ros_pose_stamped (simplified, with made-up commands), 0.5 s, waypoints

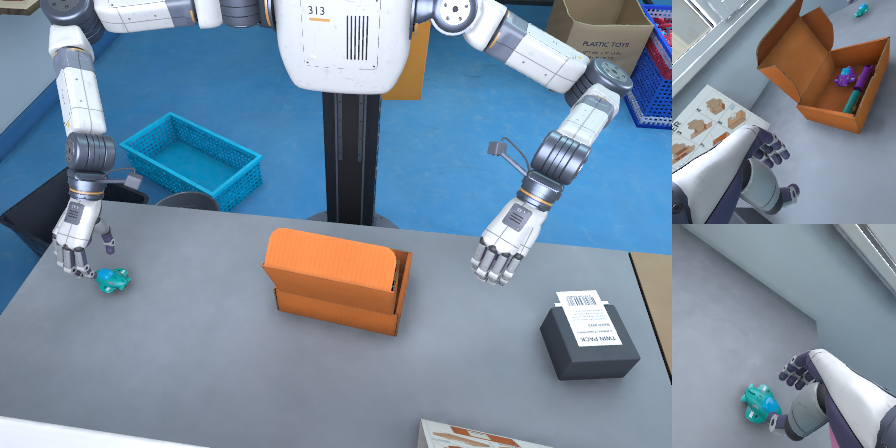R 555 -434 838, 0 0 -100, 98 -20 0, 47, tips 15 16 124, 21 78 126, 4 78 125, -13 78 122, -28 80 110. L 504 327 896, 0 0 -100, -80 61 0, 37, tips 15 -21 124, 21 -73 125, 4 -73 125, -13 -73 122, -27 -76 109. Base. Camera 1093 137 1608, -67 -11 -74, -14 99 -1
right_pose: {position: {x: 0.5548, y: -0.4345, z: 0.8385}, orientation: {x: -0.775, y: -0.632, z: -0.002, w: 0.000}}
right_gripper: {position: 0.0472}
right_thumb: {thumb_x: 0.0147, thumb_y: 0.0156, thumb_z: 0.1243}
right_index: {index_x: 0.0213, index_y: 0.0779, index_z: 0.1257}
right_middle: {middle_x: 0.0038, middle_y: 0.0777, middle_z: 0.1253}
right_ring: {ring_x: -0.0127, ring_y: 0.0783, ring_z: 0.1219}
right_little: {little_x: -0.0278, little_y: 0.0803, little_z: 0.1096}
left_pose: {position: {x: 0.5039, y: 0.3274, z: 0.8957}, orientation: {x: -0.444, y: 0.896, z: -0.001, w: 0.001}}
left_gripper: {position: 0.0367}
left_thumb: {thumb_x: 0.0147, thumb_y: -0.0211, thumb_z: 0.1240}
left_index: {index_x: 0.0211, index_y: -0.0726, index_z: 0.1250}
left_middle: {middle_x: 0.0040, middle_y: -0.0729, middle_z: 0.1250}
left_ring: {ring_x: -0.0125, ring_y: -0.0734, ring_z: 0.1216}
left_little: {little_x: -0.0271, little_y: -0.0756, little_z: 0.1091}
base: {forward: 0.0000, left: 0.0000, turn_left: 0.000}

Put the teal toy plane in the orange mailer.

right_pose: {position: {x: 0.5545, y: -0.4314, z: 0.7871}, orientation: {x: -0.786, y: -0.618, z: -0.001, w: 0.000}}
right_gripper: {position: 0.0470}
right_thumb: {thumb_x: 0.0146, thumb_y: 0.0151, thumb_z: 0.1243}
right_middle: {middle_x: 0.0038, middle_y: 0.0776, middle_z: 0.1253}
right_ring: {ring_x: -0.0127, ring_y: 0.0781, ring_z: 0.1218}
right_little: {little_x: -0.0278, little_y: 0.0804, little_z: 0.1096}
left_pose: {position: {x: 0.5039, y: 0.3275, z: 0.8954}, orientation: {x: -0.444, y: 0.896, z: -0.001, w: 0.001}}
left_gripper: {position: 0.0364}
left_thumb: {thumb_x: 0.0149, thumb_y: -0.0216, thumb_z: 0.1240}
left_index: {index_x: 0.0210, index_y: -0.0727, index_z: 0.1250}
left_middle: {middle_x: 0.0040, middle_y: -0.0730, middle_z: 0.1250}
left_ring: {ring_x: -0.0125, ring_y: -0.0733, ring_z: 0.1216}
left_little: {little_x: -0.0271, little_y: -0.0749, little_z: 0.1091}
base: {forward: 0.0000, left: -0.0001, turn_left: 0.000}
